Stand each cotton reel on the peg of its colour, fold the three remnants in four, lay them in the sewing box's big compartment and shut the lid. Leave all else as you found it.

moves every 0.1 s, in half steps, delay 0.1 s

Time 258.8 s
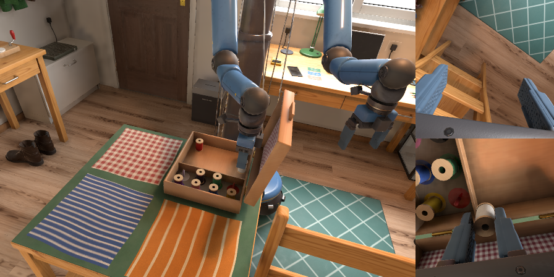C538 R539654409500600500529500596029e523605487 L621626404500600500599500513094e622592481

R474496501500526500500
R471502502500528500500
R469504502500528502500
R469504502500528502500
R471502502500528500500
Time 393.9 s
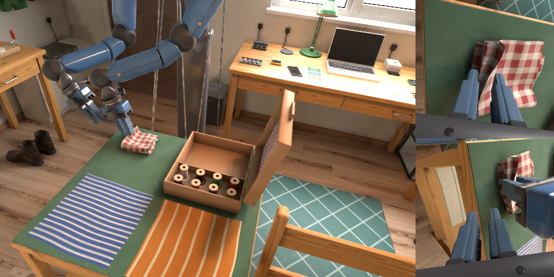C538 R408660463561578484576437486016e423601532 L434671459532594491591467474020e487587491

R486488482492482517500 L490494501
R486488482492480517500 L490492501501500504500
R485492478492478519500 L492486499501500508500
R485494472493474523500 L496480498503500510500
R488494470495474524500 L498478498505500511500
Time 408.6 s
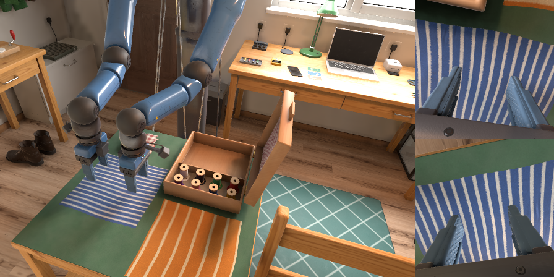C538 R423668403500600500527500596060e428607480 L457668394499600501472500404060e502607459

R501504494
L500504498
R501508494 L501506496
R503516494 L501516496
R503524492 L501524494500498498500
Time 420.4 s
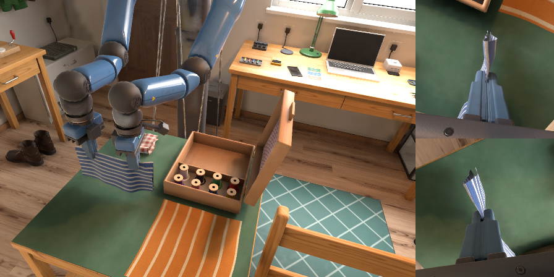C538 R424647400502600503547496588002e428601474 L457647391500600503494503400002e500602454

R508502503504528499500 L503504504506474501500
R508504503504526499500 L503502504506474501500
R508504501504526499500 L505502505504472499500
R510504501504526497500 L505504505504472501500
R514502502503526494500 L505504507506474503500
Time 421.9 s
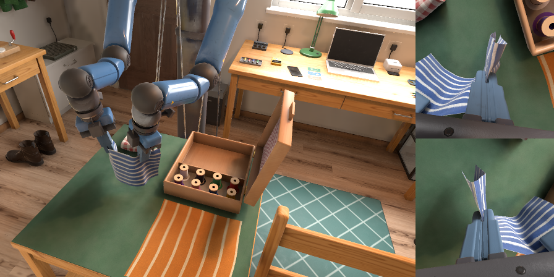C538 R435647408521598506594478528002e428606479 L462647400485598515565521427002e507608458

R524504501503522490500 L505504507507478507500
R526504501501522490500 L505504507507478509500
R526504501501522492500 L505506509507478509500
R526506503501522492500 L507504509505478507500
R526506503501524490500 L507504509505478507500
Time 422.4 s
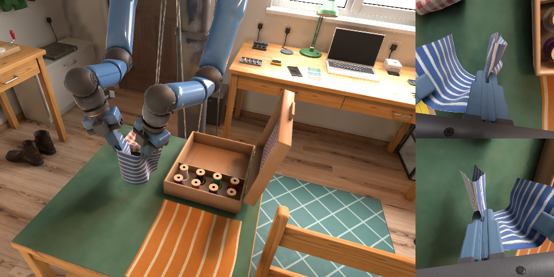C538 R442647409530595501595470507002e428609483 L463647403475595517578530445002e511612461

R526504501501522490500 L505504509507478507500
R526504501501520490500 L505504509505478507500
R526504499499516490500 L505504509505484507500
R528504502499512492500 L503506508505490509500
R530504502499510494500 L501504508503490508500
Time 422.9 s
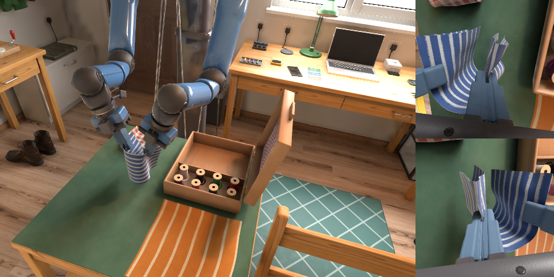C538 R448647411537593496592462490002e429613488 L464647407467593516584537460002e515616466

R530504500499510492500 L501504508503490506500
R528504500499508492500 L503504508503492506500
R526504499499508494500 L501504508503492506500
R516504498 L501506504
R506506497500502498500
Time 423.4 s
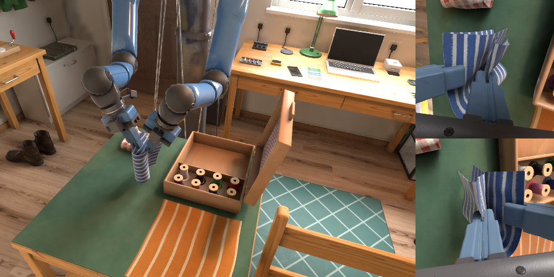C538 R456647412543590491588456482002e431615491 L464647410459590515585544470002e518619470

hold
R501504496
hold
hold
hold
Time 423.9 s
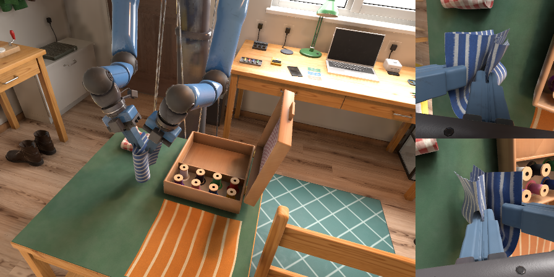C538 R456647413544590490588455482002e431616492 L464647410459590515585544470002e518619470

hold
hold
hold
hold
hold
R496514499500500498500 L496512501
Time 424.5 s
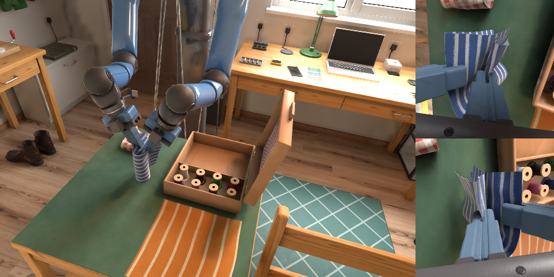C538 R456647413543590490588455482002e431616492 L464647410459590515585544469002e518619470

R489524505 L489522505498500498500
R485528506501500496500 L485526506499500496500
R485526506499500496500 L485526508499500496500
R487528506499500496500 L487526508499500496500
R487526504501500496500 L487526506499500494500
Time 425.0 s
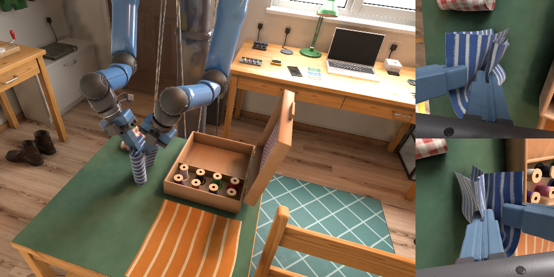C538 R453651415546588490586453482002e429618495 L461651412461591514586541469002e517620472

R485526504499500494500 L483522504499500494500
R479526503497500492500 L479520503499500492500
R477524503497500490500 L477520503497500490500
R477524503499500492500 L477520503497500490500
R479524503499500492500 L477522503497500492500
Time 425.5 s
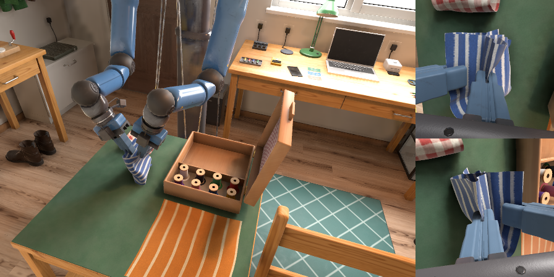C538 R448657417552585488583447483002e426620499 L456656415468594512588534468002e514620474

R480524501497500490500 L477522503497500492500
R478524501497500490500 L477520503497500492500
R477522503497500492500 L477520503497500492500
R477524503497500492500 L479520503497500490500
R477524503497500492500 L477518503497500490500
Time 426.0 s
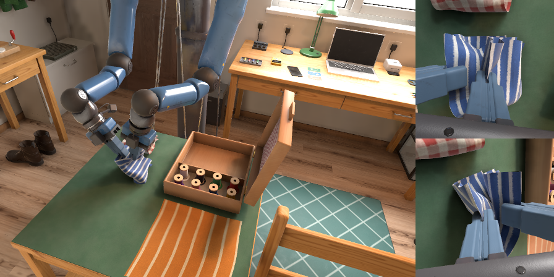C538 R441663419560579486577438485002e423621502 L449662417477597509591525467002e509619474

R477520503499502492500 L477518503497500492500
R479518503499502492500 L479516503499500492500
R479518503497500492500 L477514505499500492500
R479518503497500492500 L477514503497500492500
R477516503499500492500 L477514505497500492500
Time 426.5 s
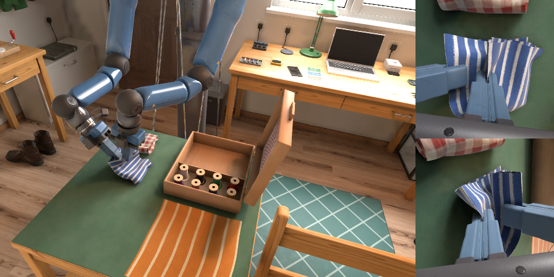C538 R436668421566574484572432486002e420622504 L443665418485599507593516467002e504617473

R477516503499500492500 L477512503497500492500
R478516501497500492500 L477514503497500492500
R478518501497500492500 L477514505499500492500
R479516503499500492500 L477514505499500492500
R479516503499500492500 L479512503497500492500
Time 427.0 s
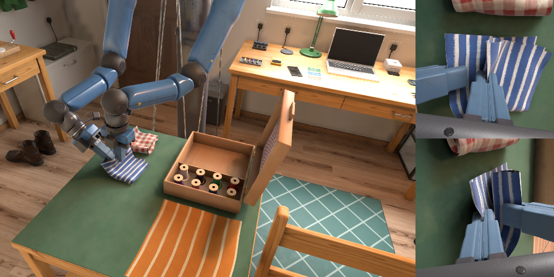C538 R429671422572567483566426488002e416621504 L437668420494600505594508467002e498614473

R488512500 L488508500
hold
R502504496500500500500
hold
hold
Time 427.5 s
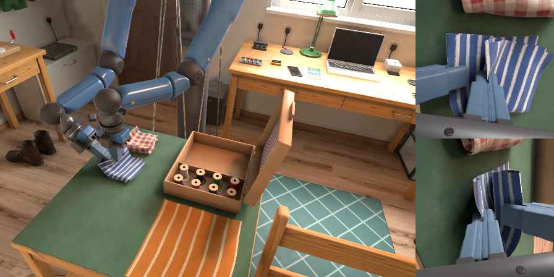C538 R426673423574564482563424488002e414621503 L433669421497600503594504467002e495612473

R500502498
hold
L502502498
hold
hold
R501504496
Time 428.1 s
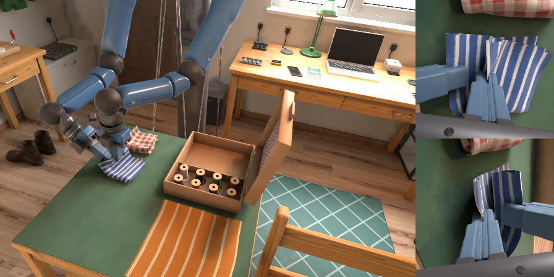C538 R426673423574564482563424488002e414621504 L434669421497600503594504467002e495612473

hold
R501504496500500500514
hold
hold
hold
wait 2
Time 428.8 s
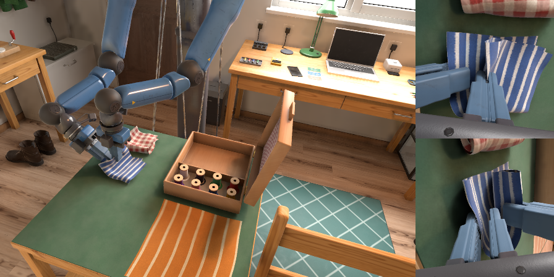C538 R426673423574564482563423489016e414621504 L434669421497600503594504467002e495612473

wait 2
R488500500 L498506498499498496500
R475498505 L496506499495496489500
R471496506 L494506501494494487500
R471494506 L494506501495494489500
R471494506 L494506499495494489500
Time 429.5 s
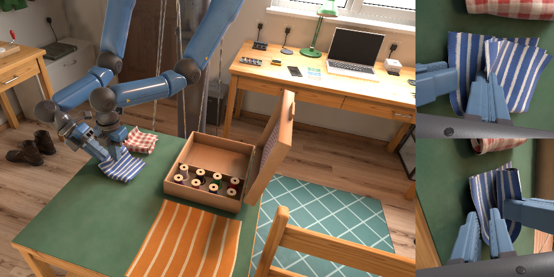C538 R421671425575564482563423489016e413621504 L432670422504600500595496470002e492611473

R471494506 L496506499495496489500
R469492506503502504500 L494506501495498489500
R467488506505504507500 L492508501496498487500
R467486506505504509500 L492508501496500485500
R467486508505504509500 L490506503496500487500
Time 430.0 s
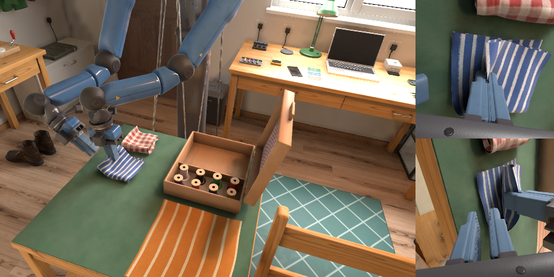C538 R412668427572567482566426486016e410621505 L430671422516599496595484473002e486607472

R467486508505504509500 L490506503498500488500
R467486508503504508500 L492506503498500488500
R467486506503504508500 L492506501496500487500
R469486506505502507500 L492506501495500489500
R482492502503502504500 L496504501499500494500
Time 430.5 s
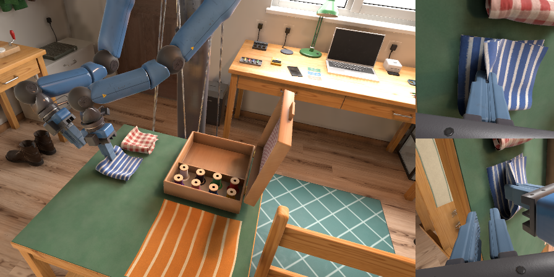C538 R403663430565573482571432481016e409621506 L427672424528596492592471474002e478600471

hold
hold
hold
hold
R500504498
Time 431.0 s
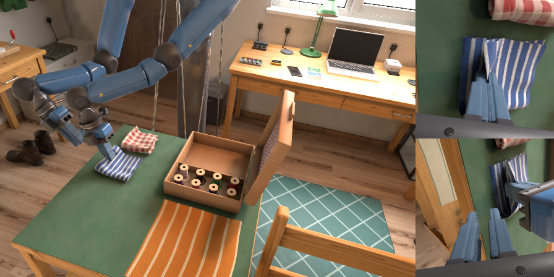C538 R401662430564574482571433479016e408621506 L427672424530595492592469474002e476597470

L502502498
R500502500
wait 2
L502502498
hold
L502502498500500500518
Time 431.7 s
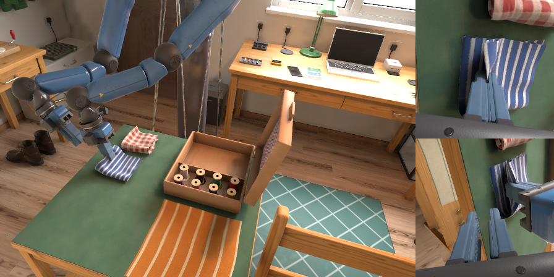C538 R401662431564574482571433479016e408621506 L427672424530595492592469474002e476598470

hold
hold
hold
hold
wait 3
R491494491497492508500 L496500499
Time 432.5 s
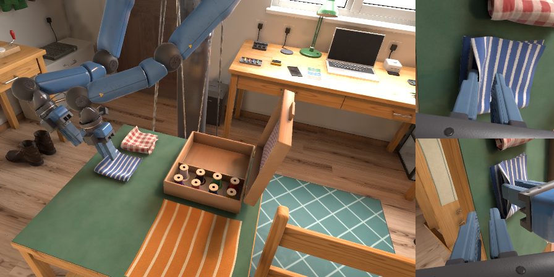C538 R401662431564574482571433479016e408621506 L427672424530595492592469474020e476598471

R480484483492484515500 L492496501502500502500
R476480481492480519500 L488492500
R478482483492482519500 L490494503502500502500
R478480483492482519500 L490494503
R480480483492480519500 L492492503501502504500
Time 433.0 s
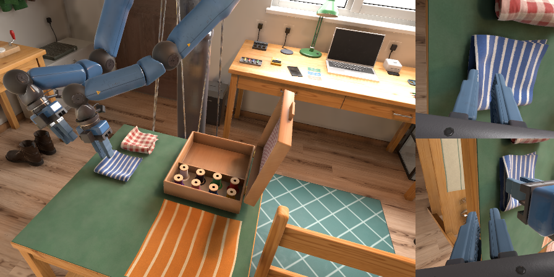C538 R395657427555582485582443496016e406618502 L424670425528596493592471474020e475596470

R480480483491478521500 L492484499503504508500
R479482487493476523500 L498478498505506511500
R479480487495474524500 L499476496505508511500
R479480487495472524500 L499476496505508511500
R479482487495472524500 L497474496505506511500
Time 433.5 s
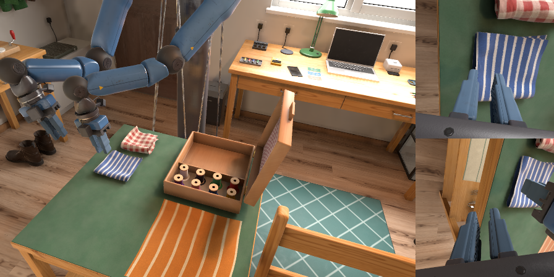C538 R389650424540591490591462519016e405615496 L422664425520598494593479468020e478600472

R480486485493476521500 L499478496505506511500
R489494489496486514500 L501488496
R497500494
hold
R500504498500500500500
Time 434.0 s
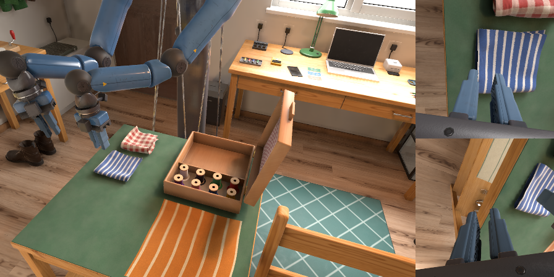C538 R386647422529595491591475534016e406613493 L422659424514599496592486465020e481603472

R501502496500498500540 L503502494500502500480
R497500490500492502540 L517496480498512502500
R494498483499486506540 L531492464496520501500
R494498481499484506540 L536490456494524501500
R492496481499484506540 L536490456492526503500
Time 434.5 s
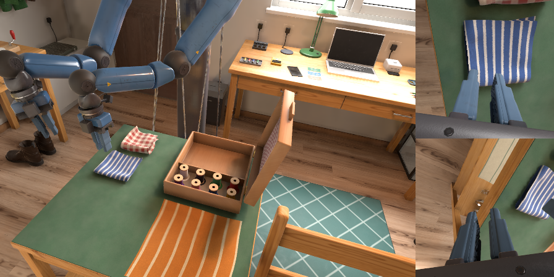C538 R385646421528596493588478541024e405612491 L426658419512599492588486455018e483604471

R490496481499484508529 L536490458492526503500
R492498481497484508500 L534490458494526501500
R493498479497484506500 L536490456494526501500
R491500479499484506500 L536490456492524503500
R491500479499484506500 L534490456492524503500
